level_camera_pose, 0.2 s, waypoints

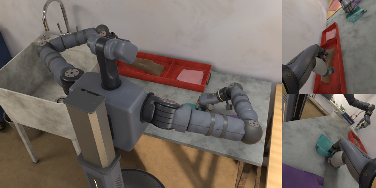R 245 1127 1042, -22 97 4, -95 -23 22, 0, tips 16 39 122, 17 56 123, 6 43 71, -10 40 64, -21 39 57. L -134 989 1357, 9 99 8, -100 9 2, 24, tips 15 -20 124, 15 -74 125, 6 -43 74, -10 -40 66, -21 -39 59. Base. Camera 1141, -4 68 73, 100 6 0
R561782511478597504405477522000t500500500i500500500m500500500r500500500l500500500 L467747589509599508400509502024t500500500i500500500m500500500r500500500l500500500 B500500500

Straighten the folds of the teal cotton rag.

R561782511477597505405477522000t501516494i502485494m500500497r500500497l501500498 Lm500499500l501500500
